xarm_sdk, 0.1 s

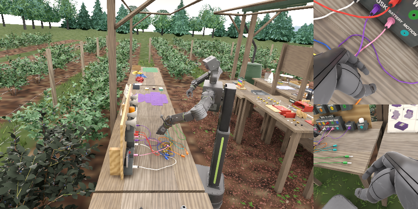R 271 -373 1022, -37 66 -66, 93 33 -18, 11, tips 12 22 105, 13 56 105, 5 37 62, -8 33 56, -17 33 50. L 456 324 894, 46 -72 -52, -30 -67 68, 11, tips 13 -23 104, 13 -57 105, 6 -36 63, -8 -34 56, -18 -33 50. Base. Camera 77 1874 1739, 24 -91 -35, -96 -27 5
right.set_servo_cartesian([271.0, -372.9, 1021.6, -164.7, -47.1, 98.6])
right.set_gripper_position(120)
right.move_thumb(12.5, 22.5, 104.6)
right.move_index(12.8, 56.4, 105.2)
right.move_middle(4.9, 36.6, 62.1)
right.move_ring(-8.4, 33.4, 55.9)
right.move_little(-17.5, 32.6, 50.1)
left.set_servo_cartesian([455.9, 324.3, 894.4, 127.4, -31.7, 10.4])
left.set_gripper_position(117)
left.move_thumb(12.8, -22.7, 104.1)
left.move_index(12.7, -56.7, 105.1)
left.move_middle(5.7, -36.0, 62.7)
left.move_ring(-8.1, -33.5, 55.9)
left.move_little(-17.5, -32.5, 50.3)
base.move(0.0, 0.0, 0.0)

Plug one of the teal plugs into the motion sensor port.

right.set_gripper_position(122)
right.move_thumb(12.6, 22.0, 104.5)
right.move_index(13.0, 56.8, 105.2)
right.move_middle(5.2, 36.4, 62.1)
right.move_ring(-8.4, 33.4, 55.7)
right.move_little(-18.0, 32.6, 50.1)
left.set_servo_cartesian([452.7, 276.6, 876.8, 143.5, -38.8, -10.5])
left.set_gripper_position(116)
left.move_thumb(12.7, -22.3, 104.1)
left.move_index(12.4, -56.7, 105.0)
left.move_middle(5.7, -36.1, 62.9)
left.move_ring(-8.2, -33.6, 55.6)
left.move_little(-17.8, -32.8, 50.2)
base.move(-0.1, 0.0, 0.0)
